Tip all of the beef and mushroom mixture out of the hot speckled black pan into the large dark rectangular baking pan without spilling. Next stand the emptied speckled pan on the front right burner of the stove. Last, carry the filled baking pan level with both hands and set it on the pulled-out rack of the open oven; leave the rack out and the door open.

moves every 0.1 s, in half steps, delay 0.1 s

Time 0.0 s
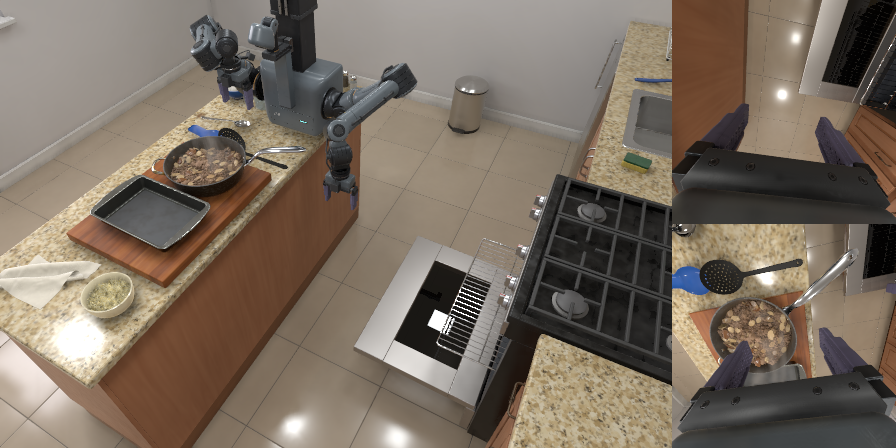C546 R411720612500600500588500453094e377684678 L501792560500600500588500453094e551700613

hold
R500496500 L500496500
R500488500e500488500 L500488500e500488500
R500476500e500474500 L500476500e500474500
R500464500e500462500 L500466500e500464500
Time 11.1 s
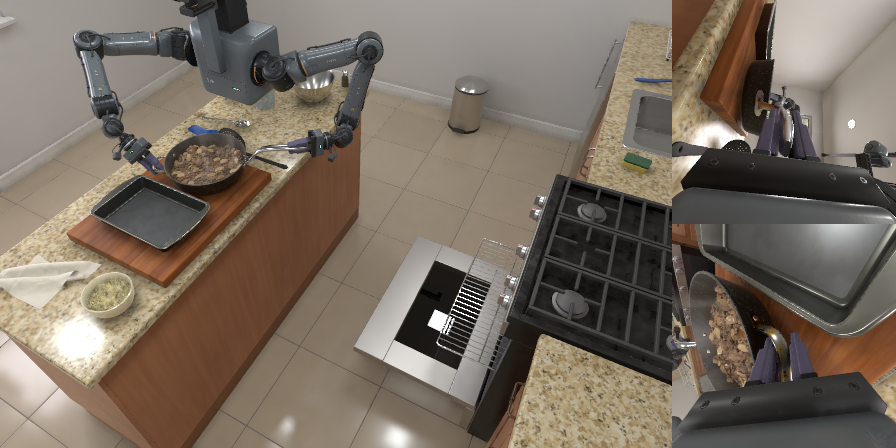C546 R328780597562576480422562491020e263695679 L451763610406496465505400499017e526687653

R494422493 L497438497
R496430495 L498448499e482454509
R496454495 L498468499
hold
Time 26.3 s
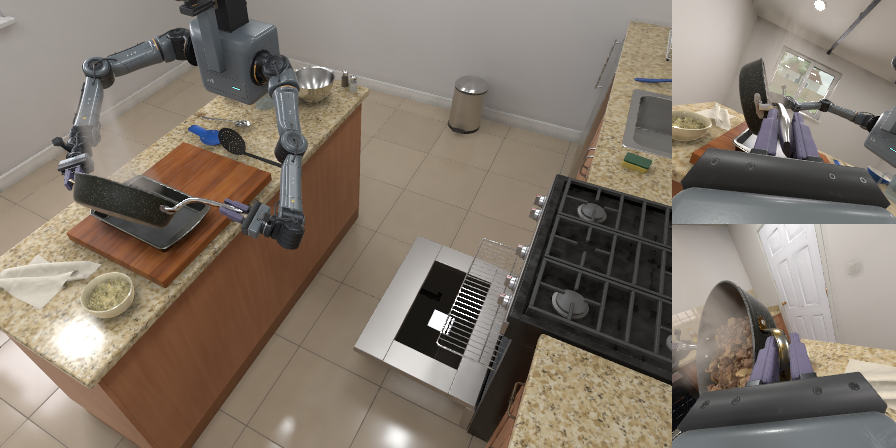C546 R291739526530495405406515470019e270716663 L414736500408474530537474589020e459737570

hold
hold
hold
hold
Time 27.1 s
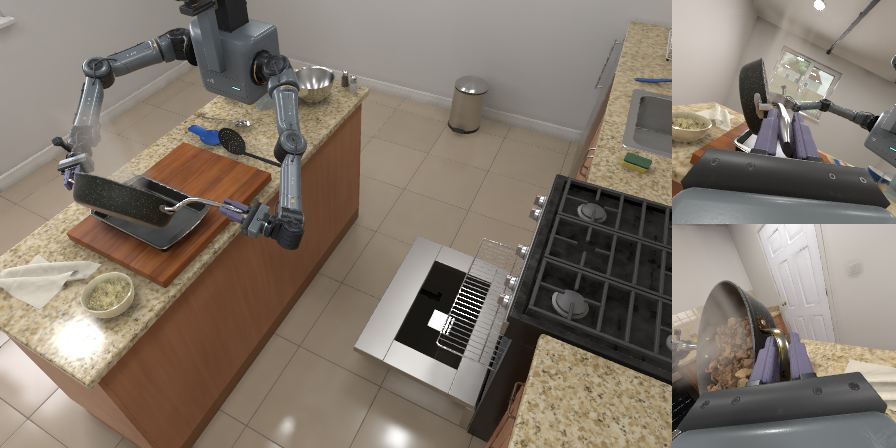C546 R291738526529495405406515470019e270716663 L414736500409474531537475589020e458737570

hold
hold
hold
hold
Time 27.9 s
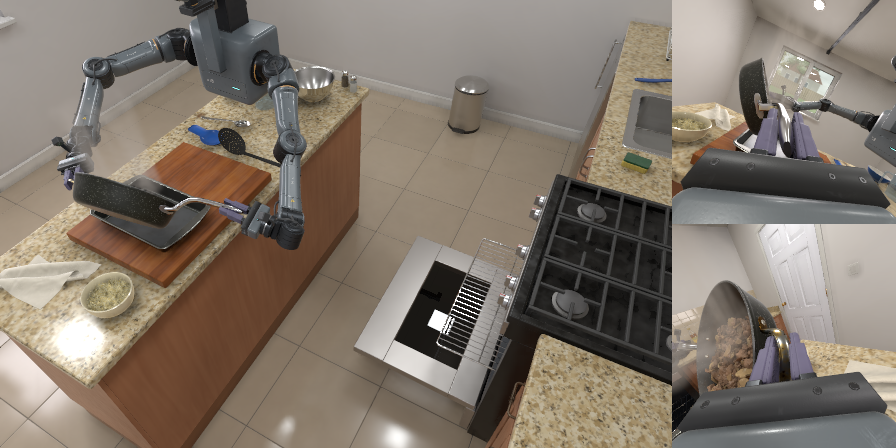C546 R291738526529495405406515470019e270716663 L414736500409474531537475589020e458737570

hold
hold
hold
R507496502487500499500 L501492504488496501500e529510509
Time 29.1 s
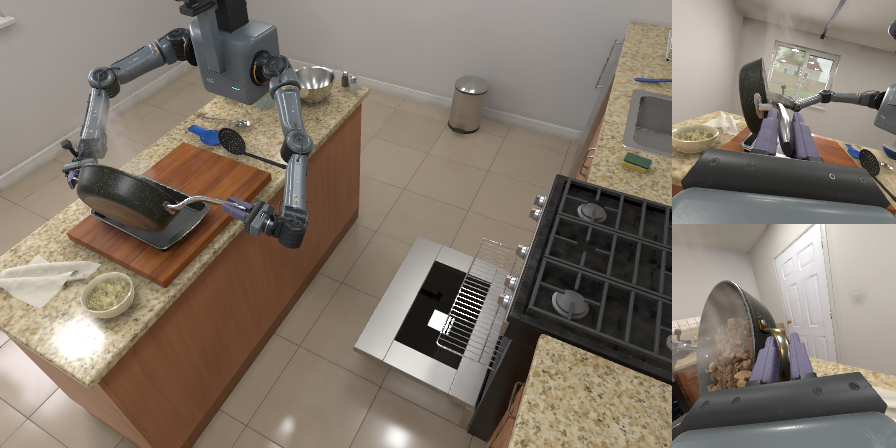C546 R293739528531475408406503467019e273726661 L416737503410476536538497593020e464738571

R503488497490500501500 L496496495491496505500e502500499
R502488499490500501500 L495496497491496505500e511502503
R501486504490500501500 L496494501491496505500
R502486506490500501500 L495494504491496505500e527508507
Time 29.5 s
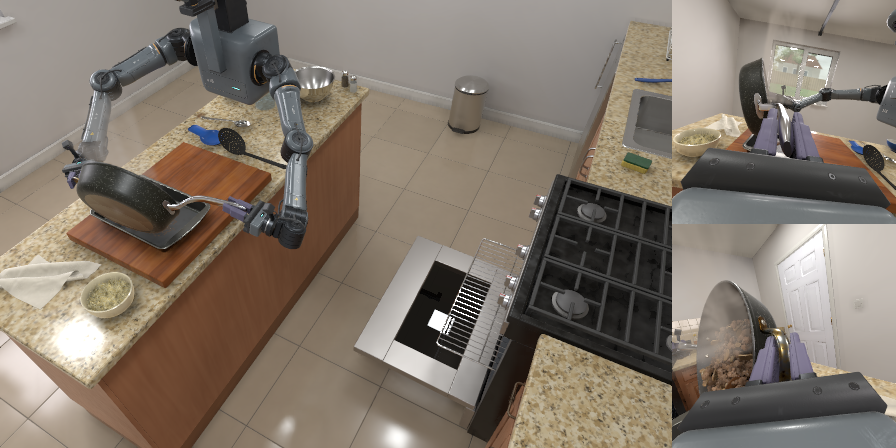C546 R293738529531472409405500467019e274728660 L416738504410477537537501593020e465738572

R500486506490500503500 L493494504491496505500
R498486507492498500500 L491494505491498505500e521506509
R496486507492498500500 L489494505491498505500
R492486510492498500500 L486494508491498505500
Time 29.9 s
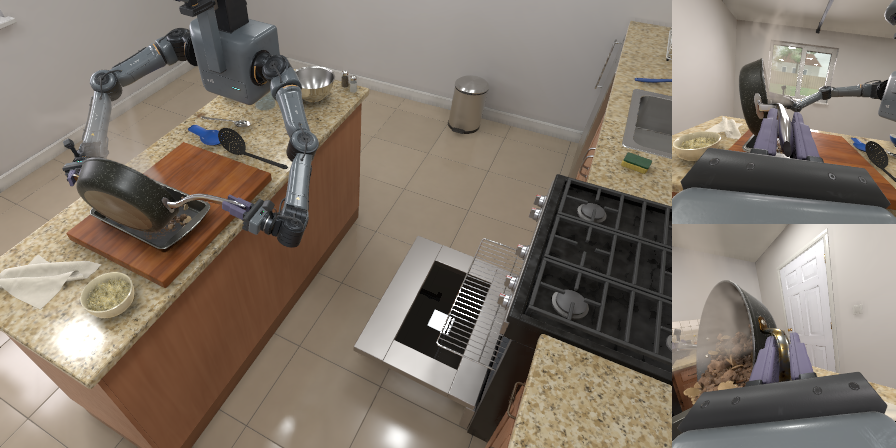C546 R291738531532469410405497468019e273728662 L415738506410476538537505593020e469739573

R490486515492500500500 L483494513490498503500
R485488521492500500500 L478496518
R484490525492500500500 L477496521492498502500
R482488526492500500500 L475496521493498504500
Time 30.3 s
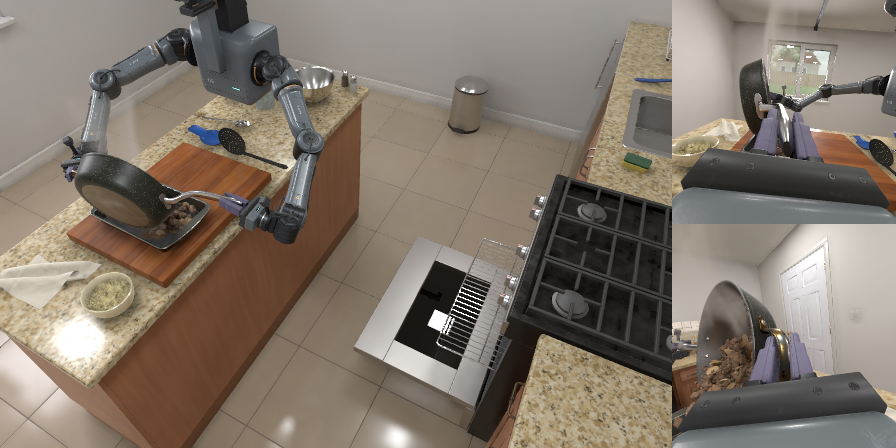C546 R287737538531466411405495468019e270729666 L410738512411477539537510592020e475741576

R484488523492500500500 L476494519493498504500
R484488519492498500500 L478494516492498502500
R486488518492498500500 L479494516490498503500
R486488516490498503500 L479496516491498505500
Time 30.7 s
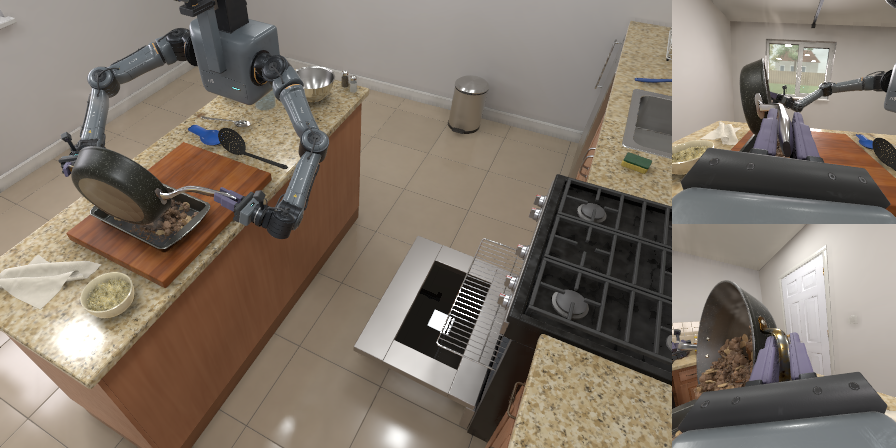C546 R283737542532464412405493469019e267729670 L406738516411477539537513592021e478741578

R488488516490498503500 L479496516491498505500
R490488515492498500500 L483494513
R493488512492498500500 L487494512492500502500
R496488507490498501500 L489494507491498505500
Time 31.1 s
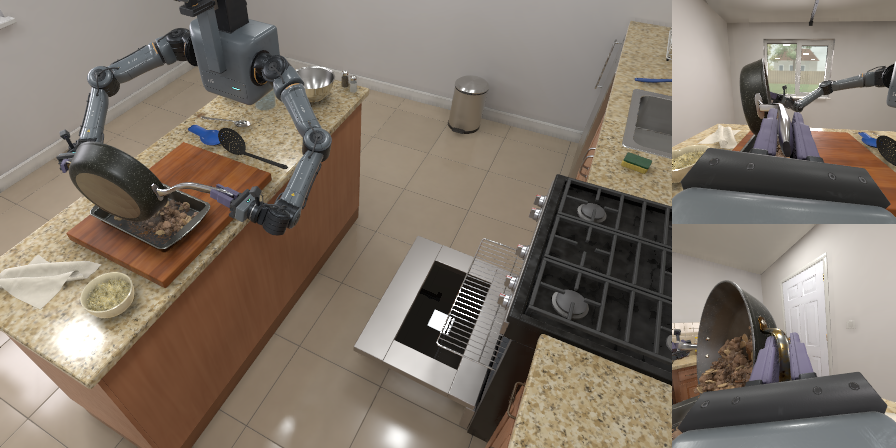C546 R280736546532461414405491469019e266730672 L403738520411477540537517591021e481740578

R497488505490498503500 L491496505
R499488502 L492494500492498502500
R498488501492498500500 L491494498492498502500
R498490499492498500500 L489496499492498502500
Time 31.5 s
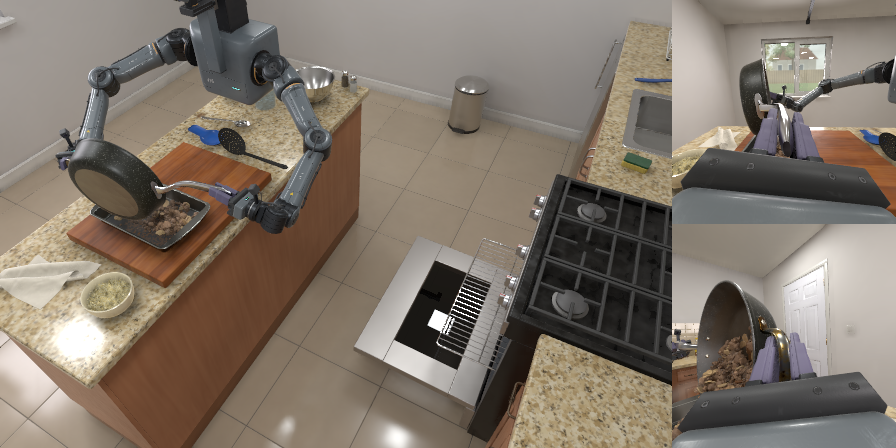C546 R279735548533458415406488469019e266731672 L402738521412478541537520591021e481740578

R497490497492498500500 L491496496493498504500
R494488493490498503500 L488496493493498504500
R493488489 L484494488493498504500
R489488484490500501500 L483492484492498502500
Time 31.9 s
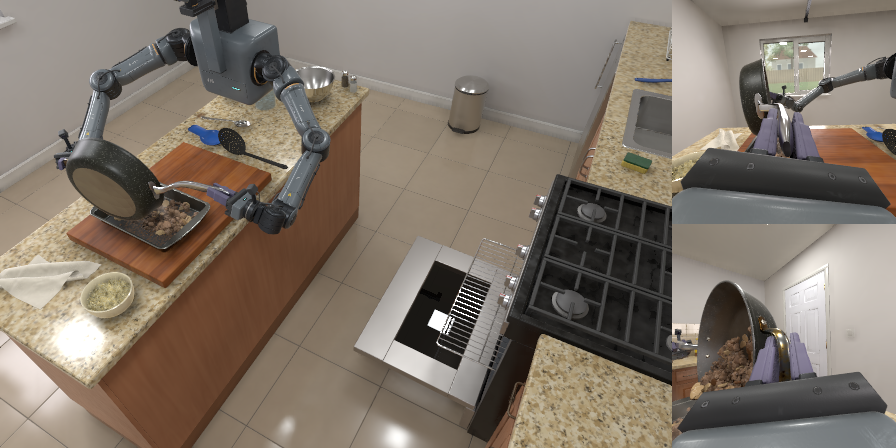C546 R277735547534456417406486469019e268733671 L400738521412478542537524590021e478740577

R489490482 L483494482492498502500
R491490482492498500500 L485496481493498504500
R490488480492498502500 L483496482
R490490480492500500500 L482496480495498504500
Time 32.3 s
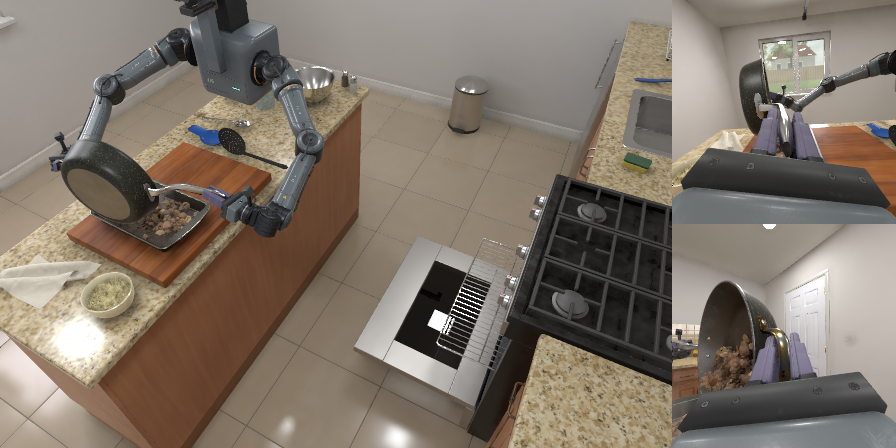C546 R274735544534454418406484469019e273737666 L397738518412479543537527589020e473741575

R493492481 L485496481495498504500
R496492486 L488494487
R500492492496500499500
hold
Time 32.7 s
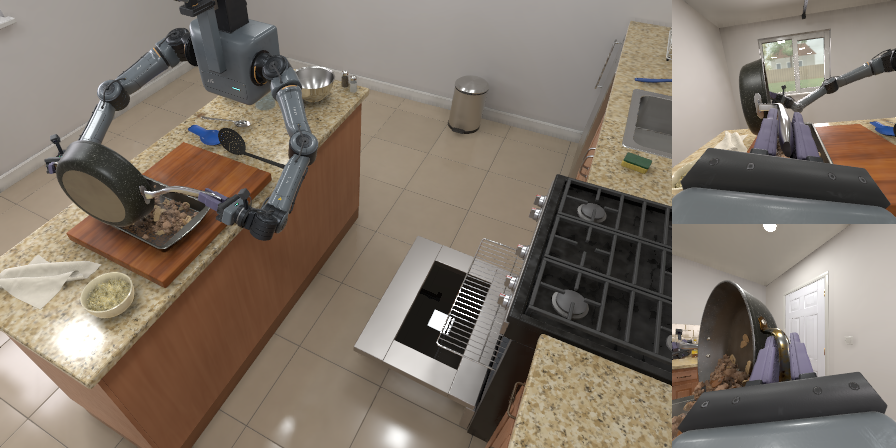C546 R273734542535453419406483470019e276739662 L395738515412479543537528589020e469741574

hold
L497496497
hold
hold
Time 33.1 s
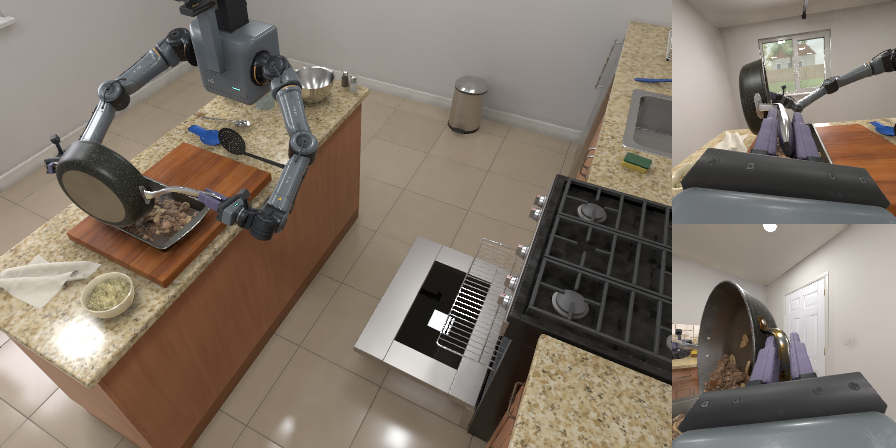C546 R273735542535453419406483470019e276740662 L396738515412479543537528589020e469741574

hold
hold
hold
hold
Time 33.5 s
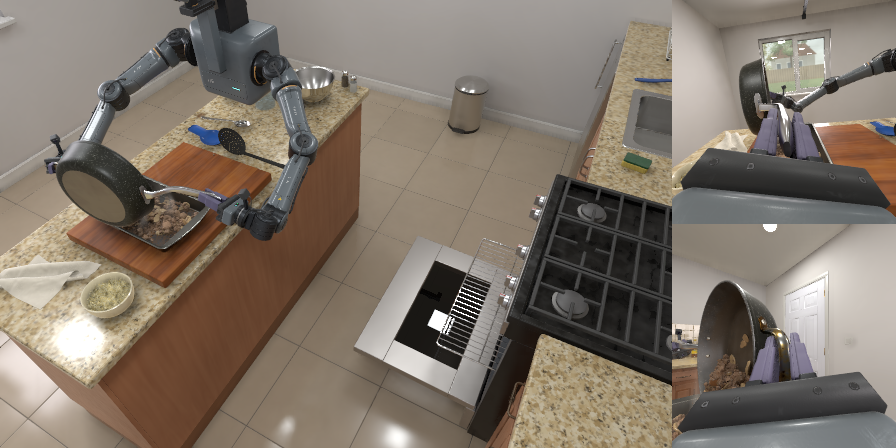C546 R273735542535453419406483470019e276740662 L396738515412479543537528589020e469741574

hold
hold
hold
hold
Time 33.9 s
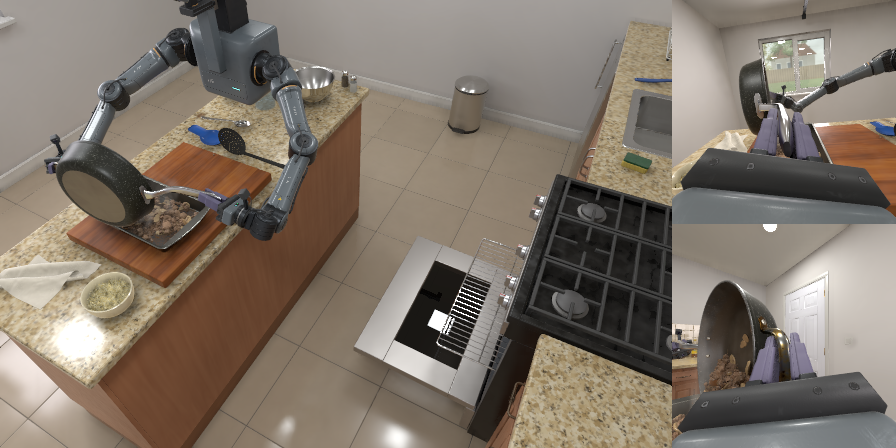C546 R273735542535453419406483470019e276740662 L396738515412479543537528589020e469741574

hold
hold
hold
hold
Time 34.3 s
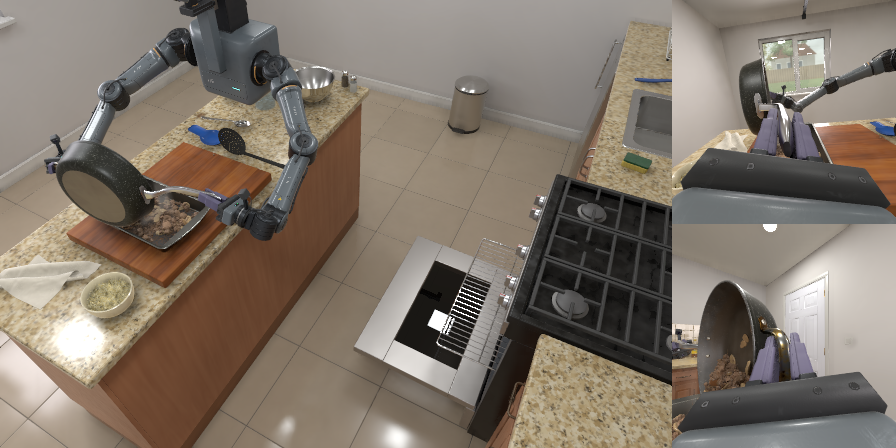C546 R273735542535453419406483470019e276740662 L396738515412479543537528589020e469741574

hold
hold
hold
hold
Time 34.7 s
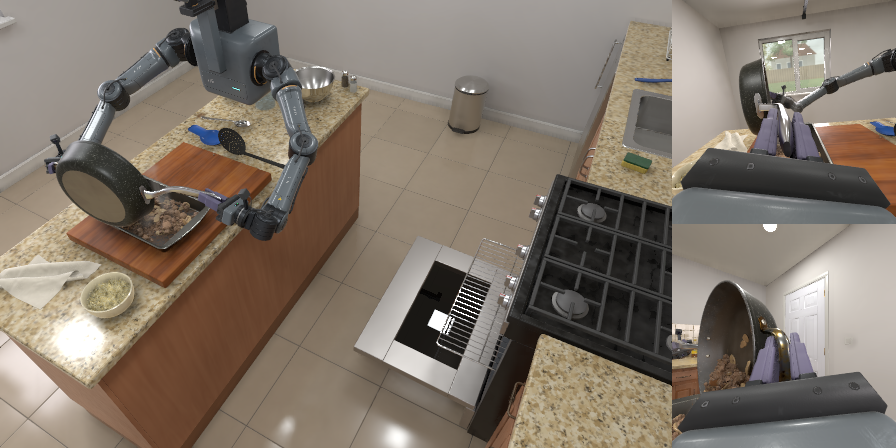C546 R273735542535453419406483470019e276740662 L396738515412479543537528589020e469741574

hold
hold
hold
hold
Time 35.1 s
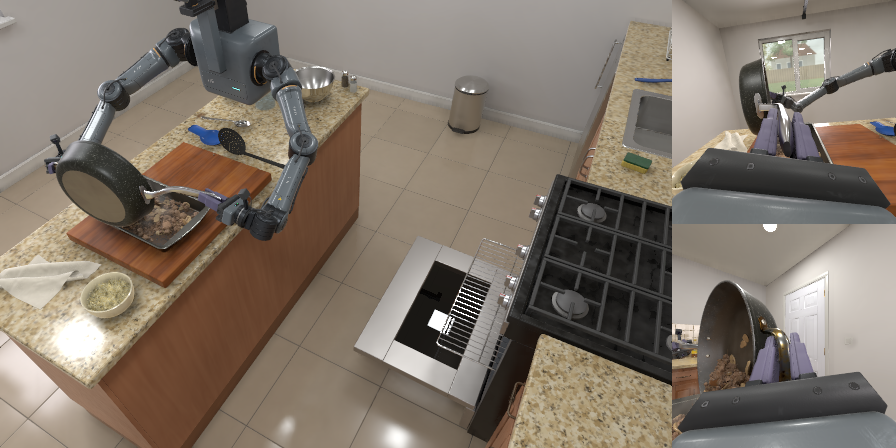C546 R273735542535453419406483470019e276740662 L396738515412479543537528589020e469741574

hold
hold
hold
hold
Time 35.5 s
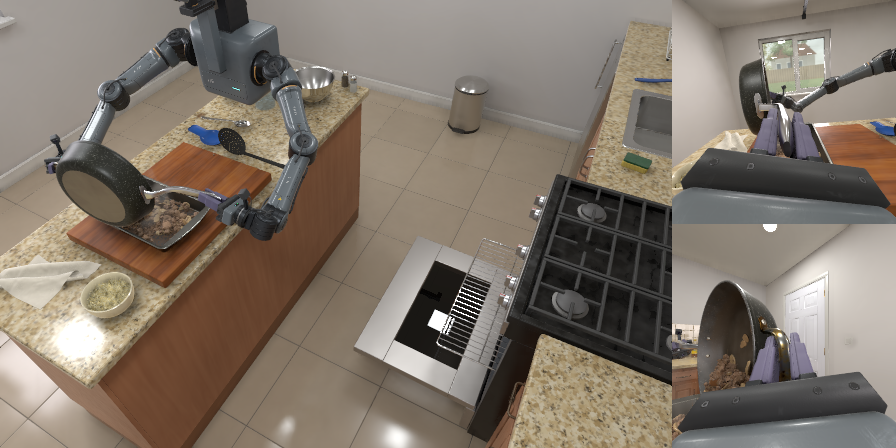C546 R273735542535453419406483470019e276740662 L396738515412479543537528589020e469741574

hold
hold
hold
hold
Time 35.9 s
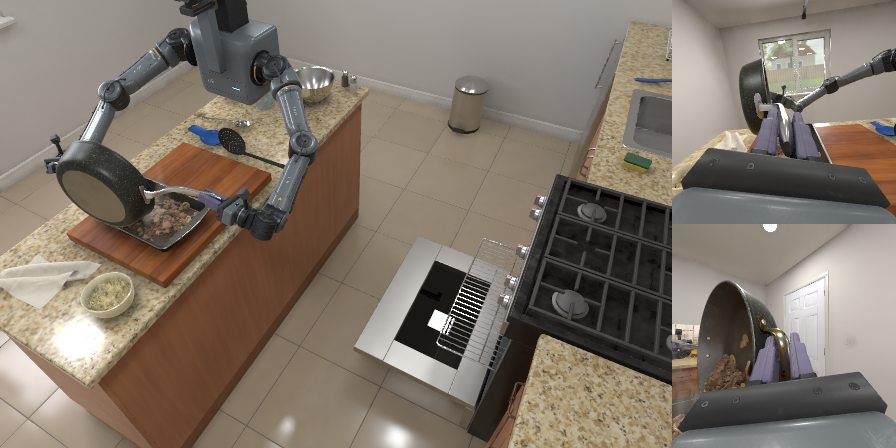C546 R273735542535453419406483470019e276740662 L396738515412479543537528589020e469741574

hold
hold
hold
hold
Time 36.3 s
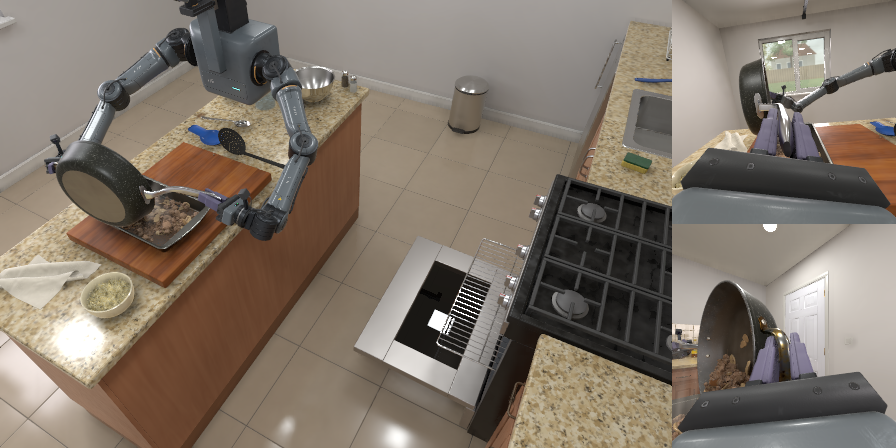C546 R273735542535453419406483470019e276740662 L396738515412479543537528589020e469741574

hold
hold
hold
hold
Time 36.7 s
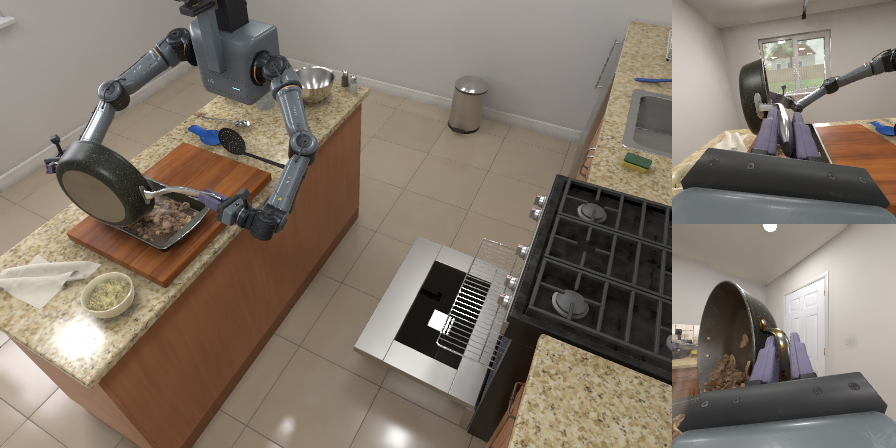C546 R273735542535453419406483470019e276740662 L396738515412479543537528589020e469741574

hold
hold
hold
hold
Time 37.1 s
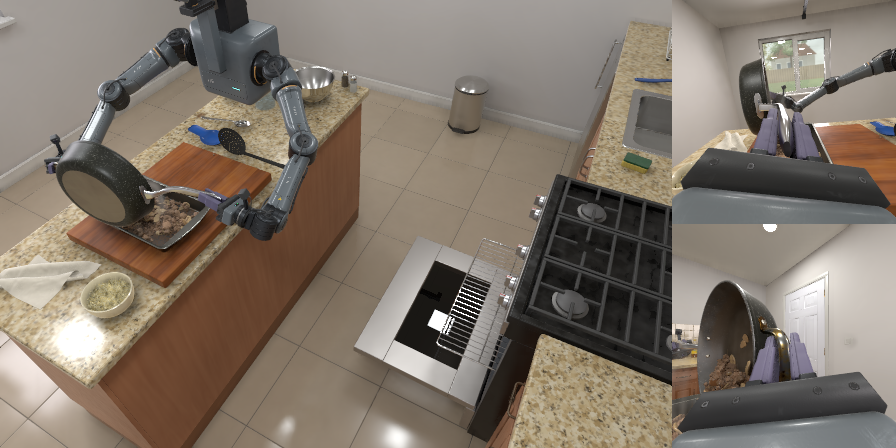C546 R273735542535453419406483470019e276740662 L396738515412479543537528589020e469741574

hold
hold
hold
hold
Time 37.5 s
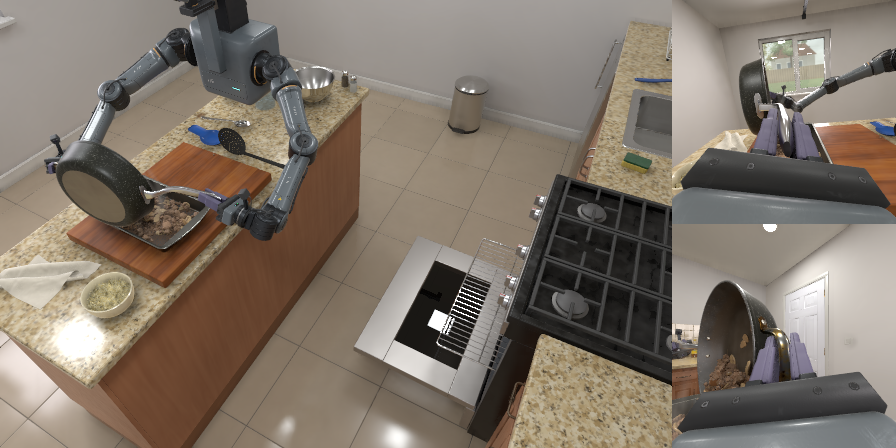C546 R273735542535453419406483470019e276740662 L396738515412479543537528589020e469741574

hold
hold
hold
hold
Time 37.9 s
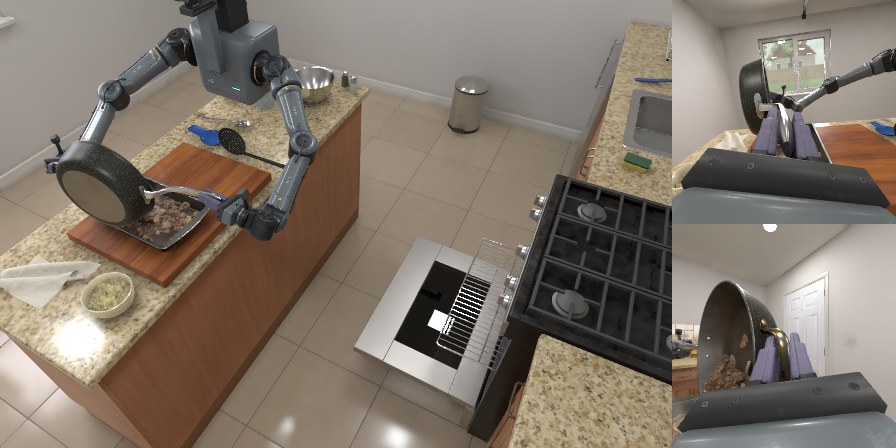C546 R273735542534453419406483470019e276740662 L396738515412479543537528589020e469741574

hold
hold
hold
hold
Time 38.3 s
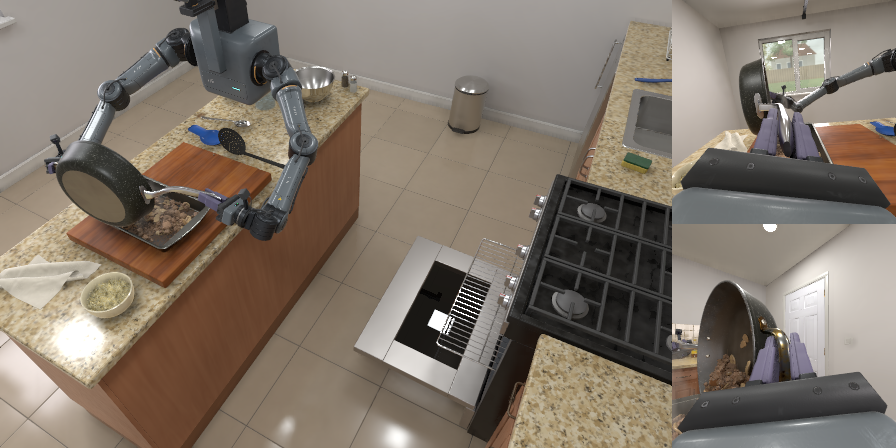C546 R273735542534453419406483470019e276740662 L396738515412479543537528589020e469741574

hold
hold
hold
hold
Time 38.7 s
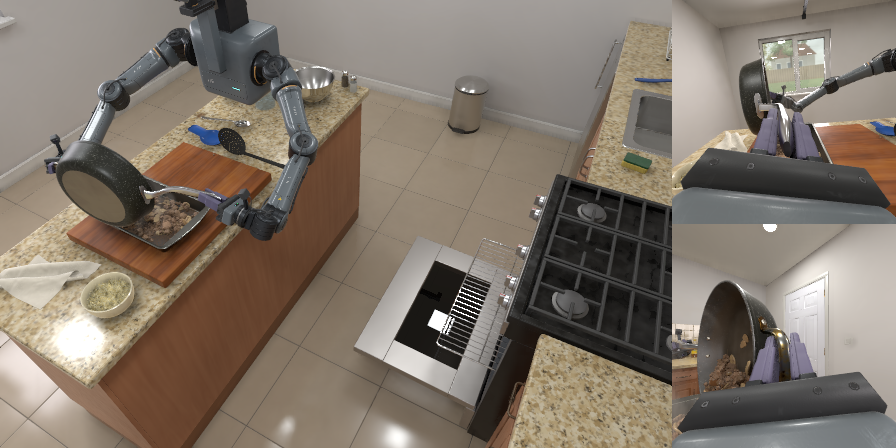C546 R273735542534453419406483470019e276740662 L396738515412479543537528589020e469741574

R503492495492500500500 L495496495493498504500
R501490496490500501500 L492498494491498505500
R501492496490500501500e543528468 L494498493491498505500
R503492497490500501500e544528469 L496498495491498505500
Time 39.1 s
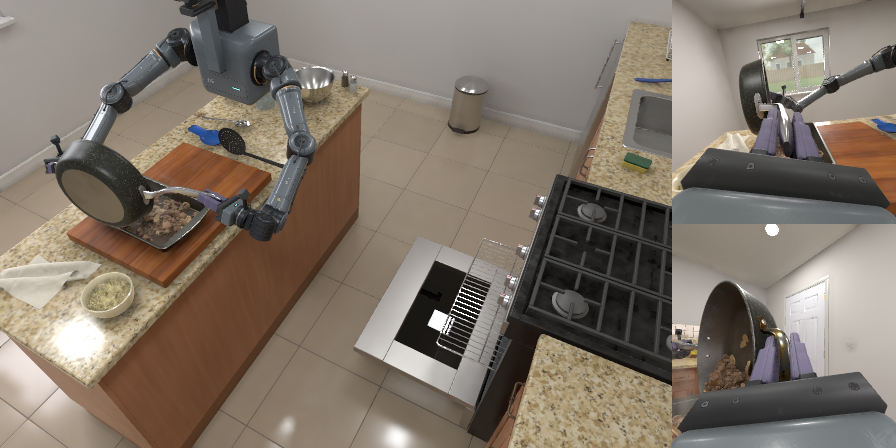C546 R272734542535450421406480471019e281742659 L395739515413479544536532587020e467741573

R512494497490500501500 L505498495491498505500
R521494494492500500500 L512498492491498505500
R530492490492500500500 L522498490491498505500
R536490486492498500500 L529496486491496505500
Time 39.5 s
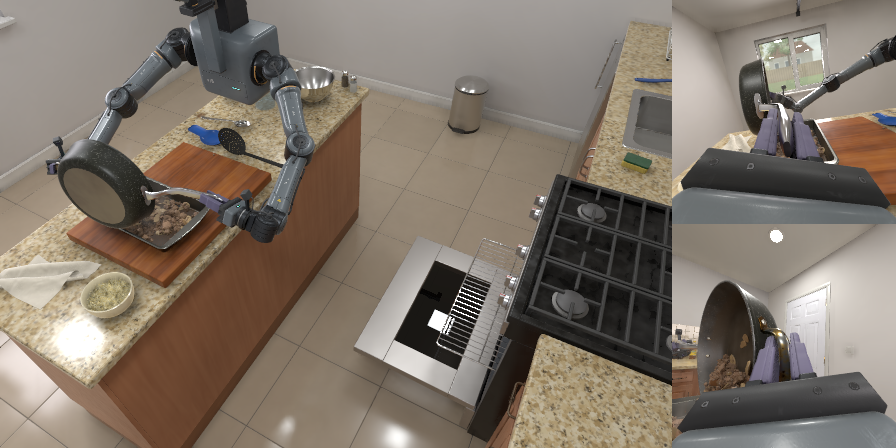C546 R276734541536447423407477472019e285745656 L399740514413480545536537585020e465741573

R539490483492498500500 L533496485493496504500
R541492485492498500500 L534498489493496504500
R540492487490496501500 L533498493491494505500
R539492489490496501500 L532498497491494505500
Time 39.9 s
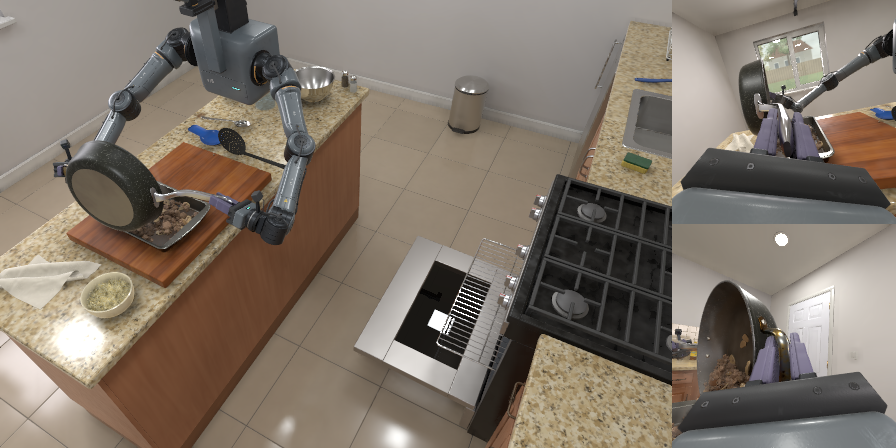C546 R283734538538445426407475471019e290746652 L406740513413480545534541585020e467741573

R535492492490496501500 L529498500491494505500
R531490498488496501500 L524498506489494505500
R524490504488498501500 L519498509489496505500
R524490510488498501500 L518498512489496505500
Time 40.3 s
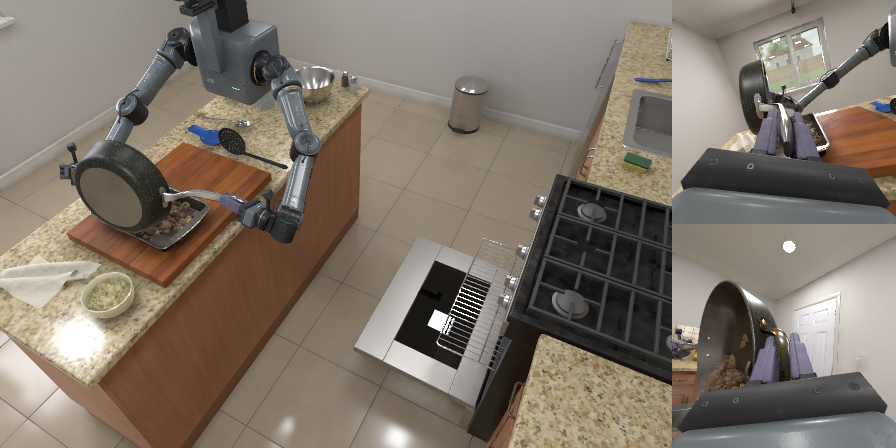C546 R290734538540441430408472471019e296749649 L413740515412482544532547582020e472742575

R521490515486498502500 L512500515487496506500
R521490523484498502500e502516508 L512500520485498506500
R521488530484498502500e486516518 L513500524483498507500
R522488534483498505500e483514521 L512500528483498507500
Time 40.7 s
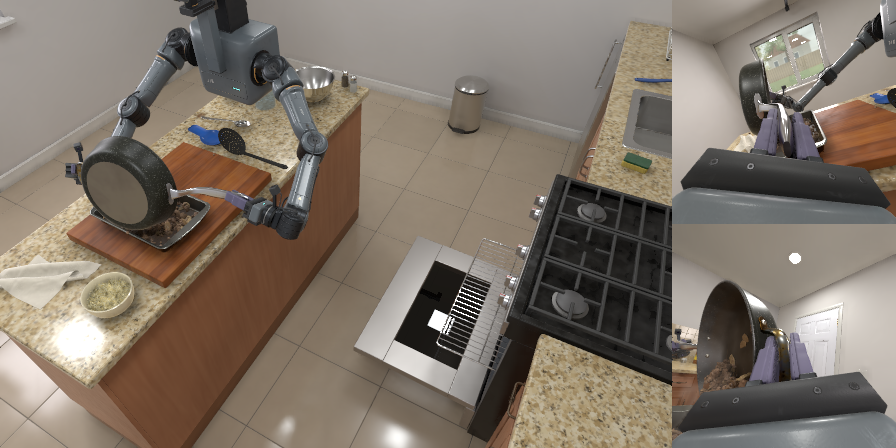C546 R293734543542436435409467474019e295751651 L416741519412483545530554578021e478743578

R521486540481498505500e484516523 L513500532481498507500
R523488546479498506500e488522524 L512500536479498508500
R521490548477498506500e498526517 L511502539476498511500
R518490549475498507500e513530509 L509504539474500511500
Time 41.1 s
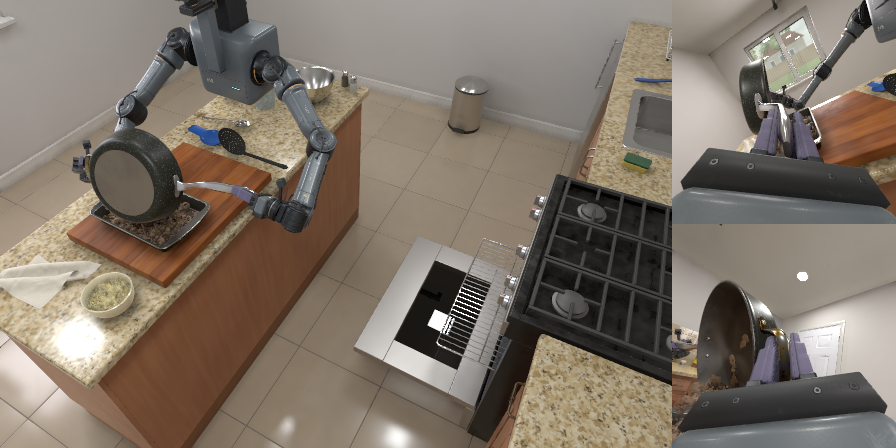C546 R296732552545429445411459479019e291754657 L419742527413486547527566570021e486744583

R511492549473498507500e526536505 L501506535472500512500
R505494548471500508500e534538503 L494508533470500512500
R501498549471500506500e535538505 L487510528470502512500
R499502548471502506500e531534506 L486512525472502512500e504496501
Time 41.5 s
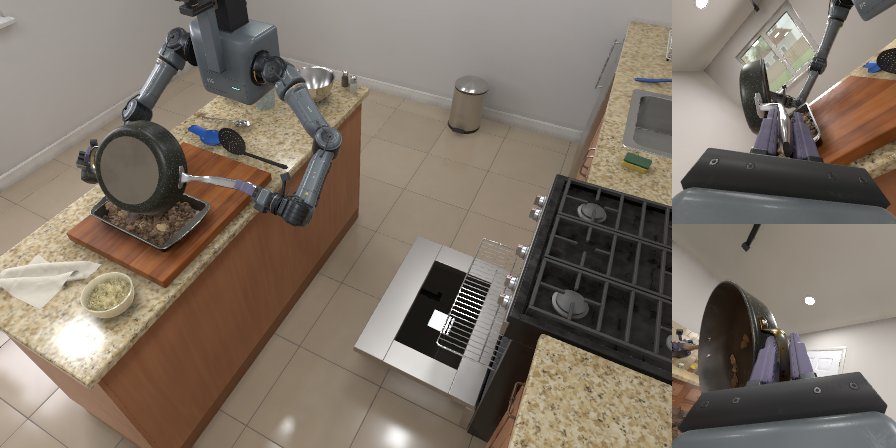C546 R297732564550423460414450489019e296761658 L419745535414490550523581554020e489744585

R498502540475502507500 L484510517476504511500e501494498
R500502531481502505500 L488508508482504509500e493502496
R500500516488502503500 L490502501489502507500e491506496
Le496504499
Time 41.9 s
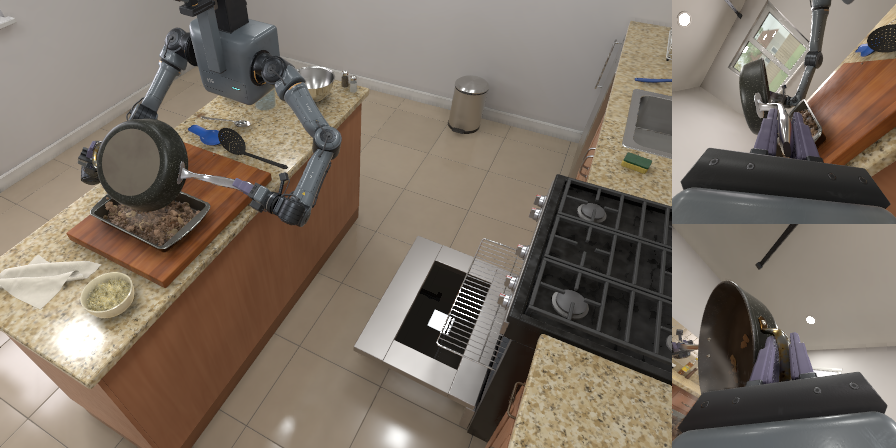C546 R296733571553420470416445498019e299765660 L417747537416494554520588542020e488743584

hold
hold
hold
R503496497
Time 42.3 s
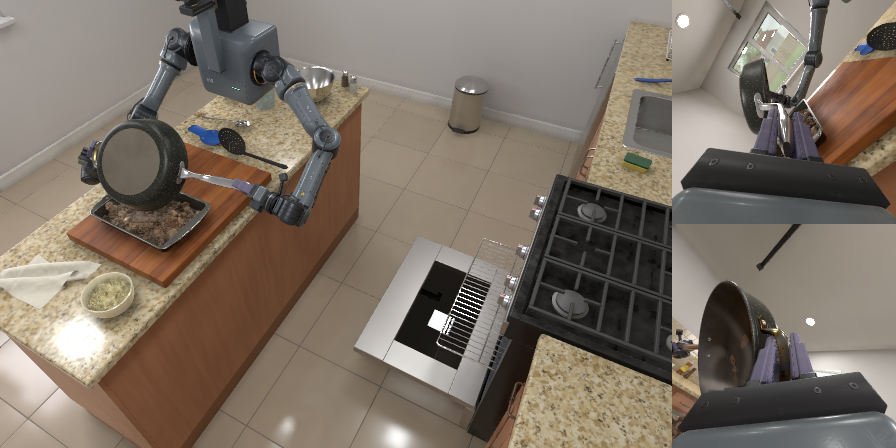C546 R296733571553420470416445499019e299765660 L417747537416494554520588542020e488743584

hold
hold
hold
L498496499
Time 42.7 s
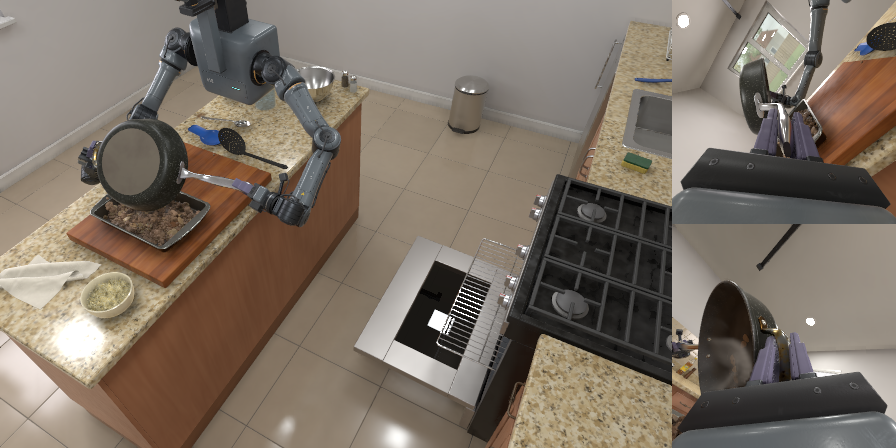C546 R296733571553420470416445498019e299765660 L417747537416494554520588542020e488743584

hold
hold
hold
hold
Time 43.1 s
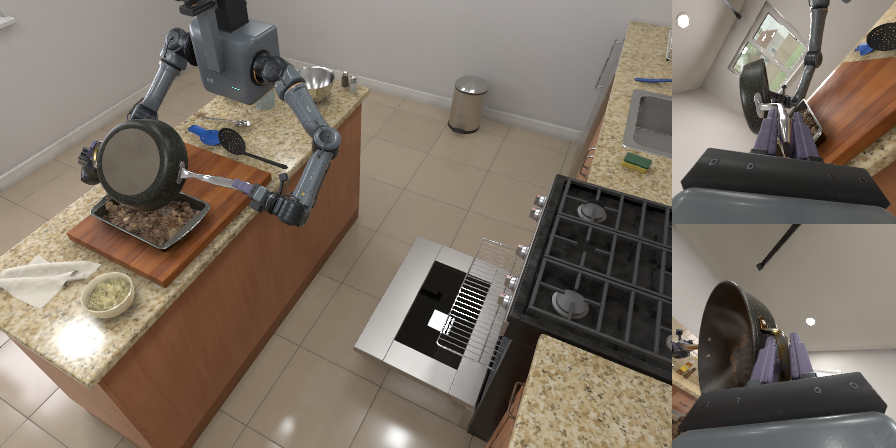C546 R296733571553420470416445498019e299765660 L417747537416494554520588542020e488743584

hold
hold
hold
hold
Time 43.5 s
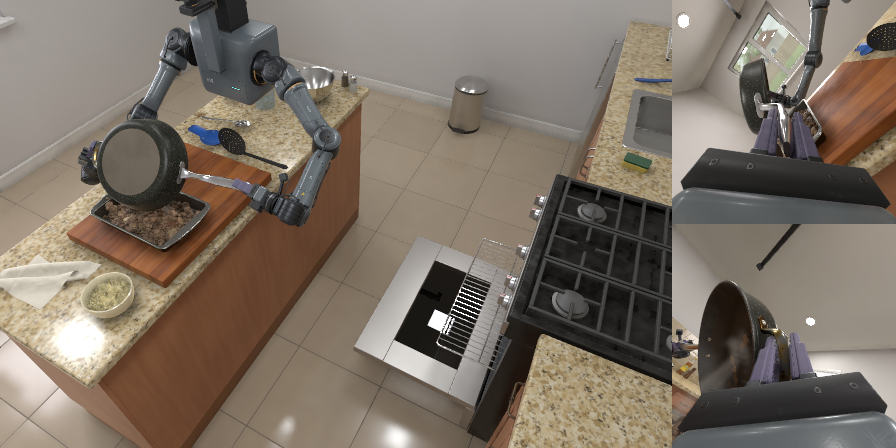C546 R296733571553420470416445498019e299765660 L417747537416494554520588542020e488743584

hold
hold
hold
hold
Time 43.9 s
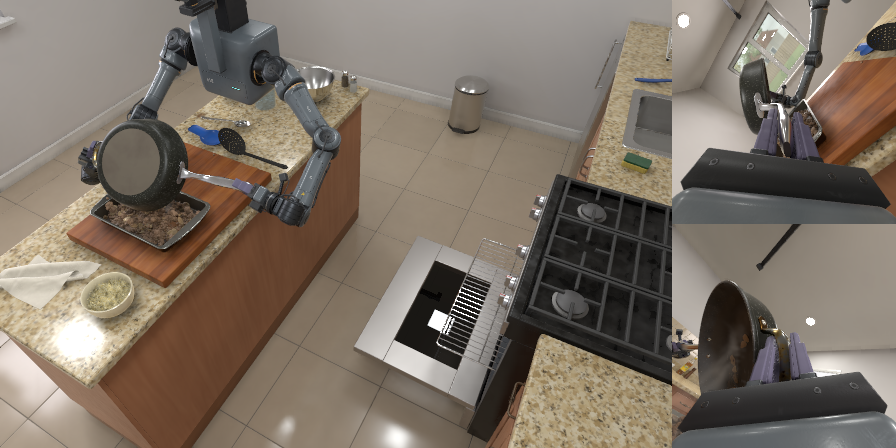C546 R296733571553420470416445498019e299765660 L417747537416494554520588542020e488743584

hold
hold
R496440499 L490442501
R488384503e413456530 L482388501499500502500
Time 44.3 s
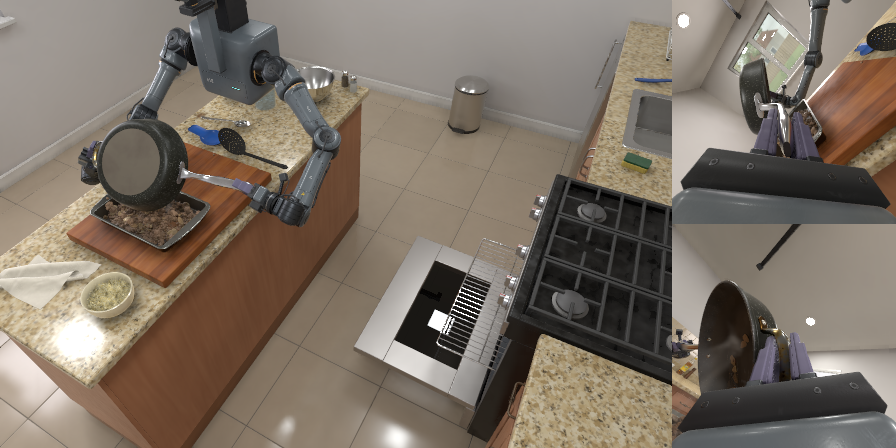C546 R296726571552420470416446499019e296763660 L416740538416494554521588543020e489741584

R485362506498500501500e389438549 L477364498
R489428507502500499500e439464533 L480424501499502504500e506464490
R499544502e529530494 L492542502e501512504
R504634499e592580479 L499630502e487560512
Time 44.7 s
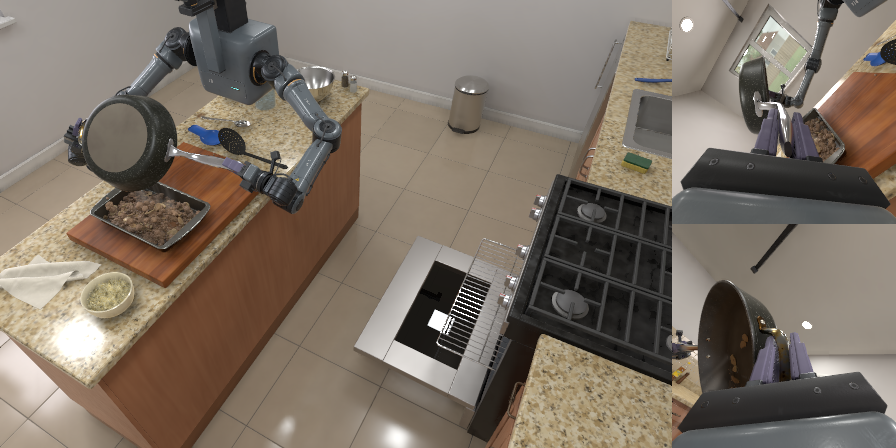C546 R293717572553420470416445499019e285757666 L413732537417494555522588542019e490734582

R504576499e546552502 L499570502e492538508
R502434499e453476525 L496432501e510474497
R500360494 L492364494e517440493
R500474494 L494474491
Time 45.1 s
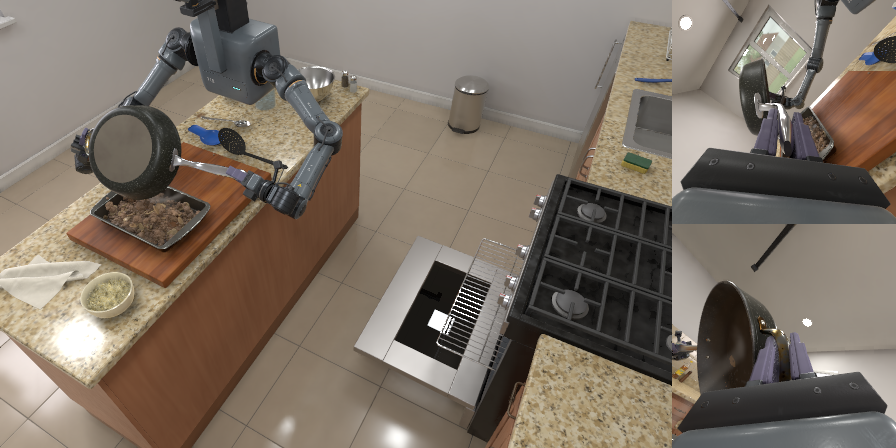C546 R293713572552420470416446499019e282757669 L413728538417494555522588542020e490733582

R504620499 L500616500
R505580505 L502572508
R504416499 L499414502
R497380488 L491386488
